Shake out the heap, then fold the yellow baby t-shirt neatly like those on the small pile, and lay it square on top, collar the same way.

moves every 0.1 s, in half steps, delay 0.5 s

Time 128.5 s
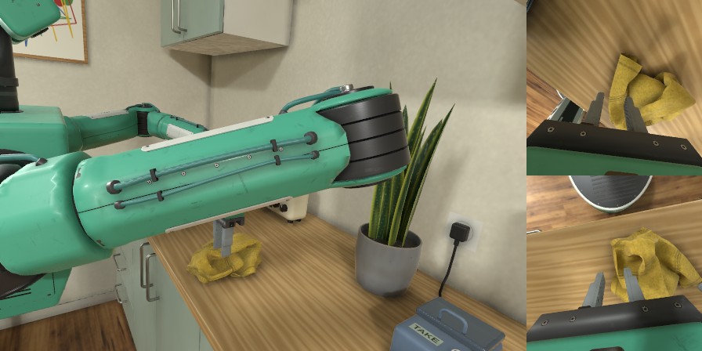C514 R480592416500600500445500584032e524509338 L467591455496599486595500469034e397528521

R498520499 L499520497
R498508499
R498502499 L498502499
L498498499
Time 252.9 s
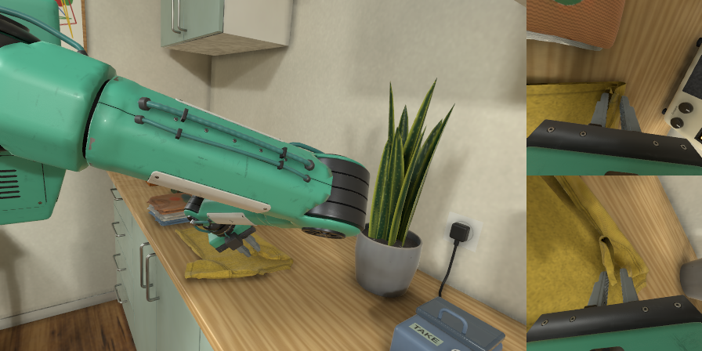C514 R499603443556571543579438499020e522531350 L476603497540587530568450554020e375531523

R494492494500500500503 L495492497500500500503
R488488490499500502500e503488502 L493486493
R479480482497500505500 L486478489
R472476477496500507503 L481474485502500501503
R468470475492502509500 L476470482501500503500
R467466474490500512500 L472468480497500505500
R467462474487500517500 L471466479495500508500
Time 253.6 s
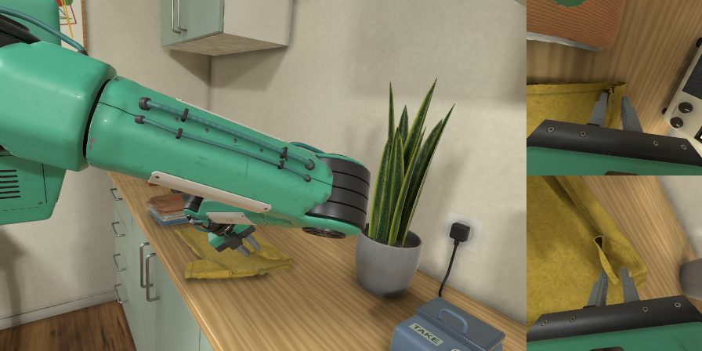C514 R499602442556571543579439499023e522530350 L476602496540587530568450554023e375531523

R468462475485500519500 L469464478492502512500
R470462476484500521500 L469466478490502515500
R470466476483500523500 L467470477489502517500
R470474476483500523500 L467476474487504517500
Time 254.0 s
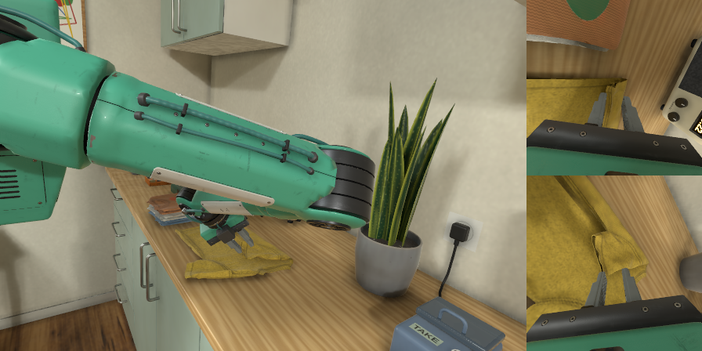C514 R493597438552576540582443501026e523527350 L472597493539587530569451554026e373529524

R469480473483500523503 L466482476487502517503
R466488471484500521500e501490498 L464488475489502517500e501484503
R463498472484500521500e500496500 L462496474489502517500
R460506470485500519500 L462504474488502516500
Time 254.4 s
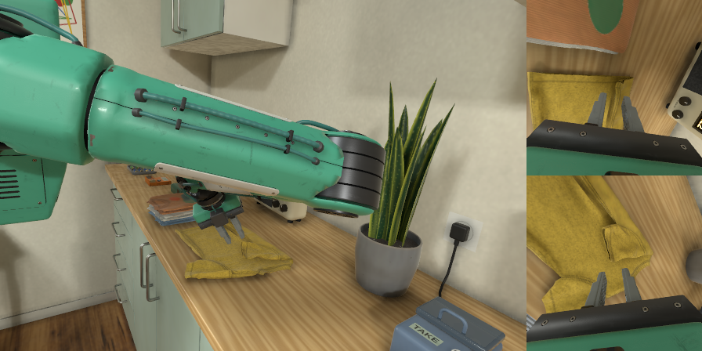C514 R486589433540586531590456507026e525522348 L465590489531592524573461556026e370525525

R457512468485500519500 L459508474488500516500
R456516465484498521500 L459512471490500515500
R458520466484498521500 L458518469490502515500
R459524467487498517500 L462520471490502512500
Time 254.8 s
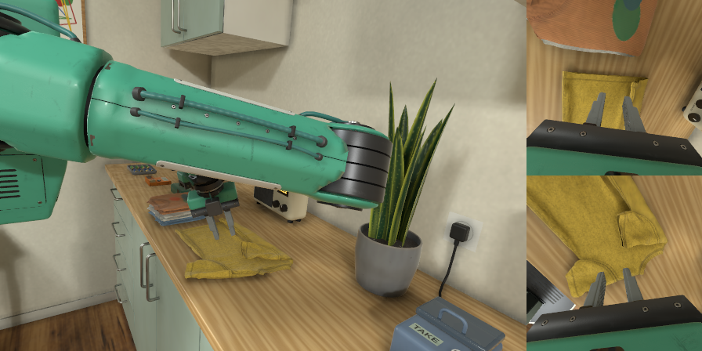C514 R480586428526595520595472511029e525519347 L458587484520597516578475557029e369522526

R462526471489498514500 L466520476490500512500
R471520479491500511500 L473518483494500510500
R479516484493500507500 L480514487496500507500
R489508491497500505500 L489506491
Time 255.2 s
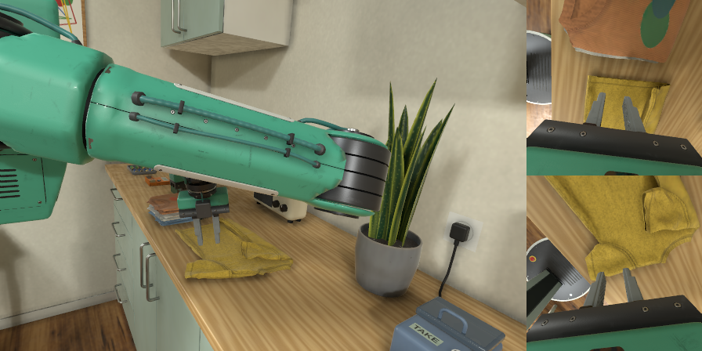C514 R471589422511599509598488515029e525522347 L449590479509599507581489558029e368522526

L496500495
hold
hold
R499504494 L499502497
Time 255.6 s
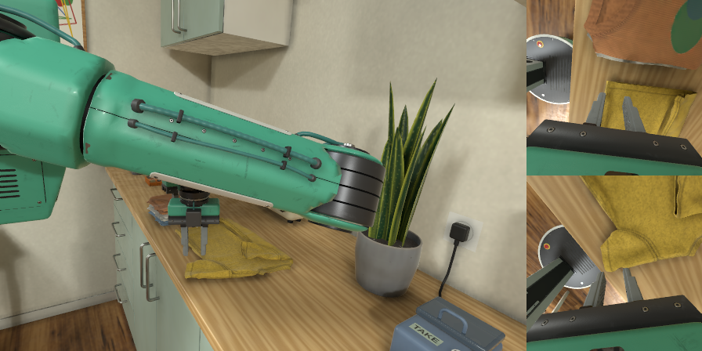C514 R464594417502600501599498516029e524526346 L443594475501600501582499558029e366524526

R499510494 L500510496
R497516493 L503516492
R497522493 L501522491
R499528494498500499500 L500526493
R500532496 L499528494
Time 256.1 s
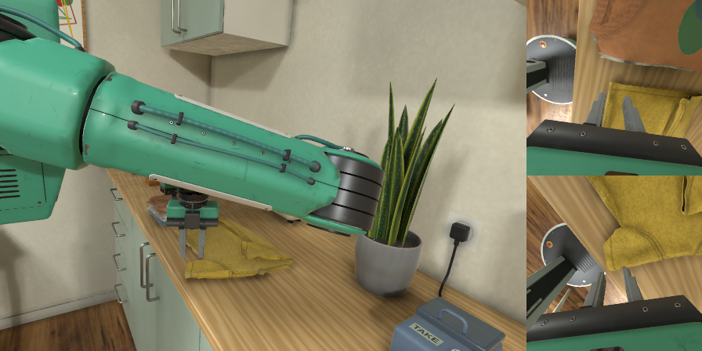C514 R463595416500600500599500516029e524527346 L442595474500600500582500558029e366524525

R499530497 L499526497
R499526497 L498522499
R499518497 L498514499
R499512497 L499508497
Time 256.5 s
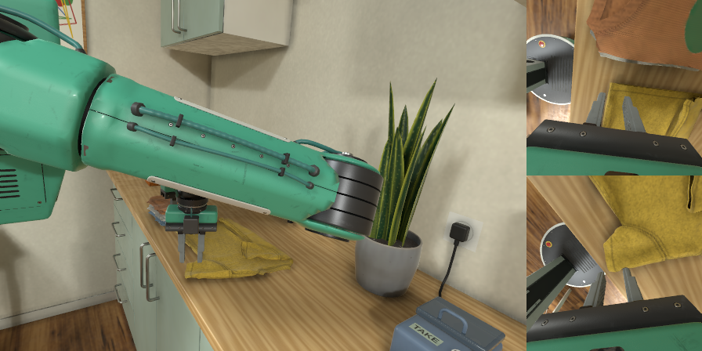C514 R463598415500600500599500516029e523530346 L442598473500600500582500558029e367526525

R498506499 L499504497
hold
hold
R499498497
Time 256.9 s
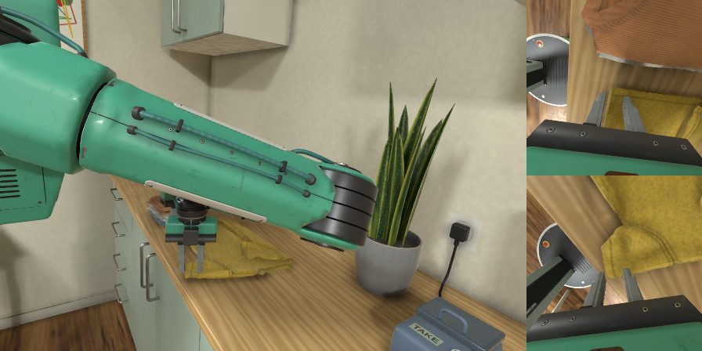C514 R463605415500600499599500516029e522533346 L442604473500600500582500558029e367529524

hold
R499500497 L499500497
R499502497 L499502497
R499504497 L499504497
